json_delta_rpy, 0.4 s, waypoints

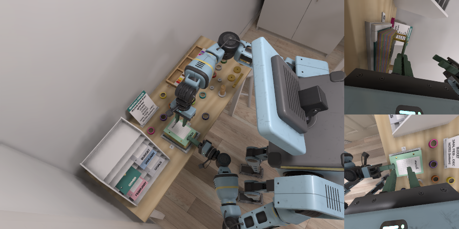R 545 -41 214, 11 23 -97, 91 -42 0, 30. L 500 -14 71, 89 -45 0, 0 1 100, 3. Base. Camera 417 404 1224, 16 -42 -89, -98 -18 -9

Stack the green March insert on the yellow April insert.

{"right": {"position": {"x": 0.1, "y": 0.1, "z": -0.2}}, "left": {"position": {"x": -0.4, "y": 0.2, "z": -15.0}, "rotation": {"roll": 1.7, "pitch": 4.5, "yaw": 0.0}, "grip": 0.04}, "base": {"forward": -0.1, "left": 0.2, "turn_left": 0.0}}
